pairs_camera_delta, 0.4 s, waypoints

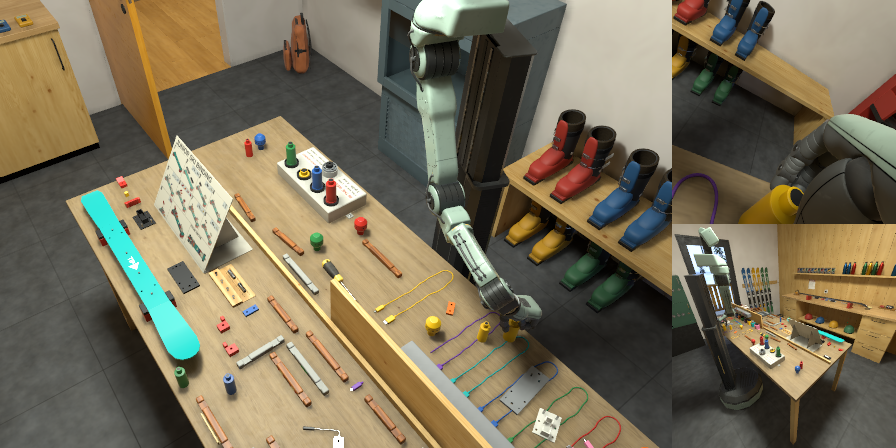R 534 304 1690, 0 71 71, 94 -25 24, 31, tips 20 31 149, 31 81 150, 8 80 150, -13 48 75. Base. Camera 2298, 0 -71 -71

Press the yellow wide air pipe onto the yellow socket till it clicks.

position x=+0 y=-11 z=-11 grip=-15 thumb thumb_x=+0 thumb_y=+10 thumb_z=-2 index index_x=-1 index_y=-5 index_z=-1 middle middle_x=+0 middle_y=-4 middle_z=-2 ring ring_x=+0 ring_y=+1 ring_z=-5 | base forward=+0 left=+0 turn_left=+0.0
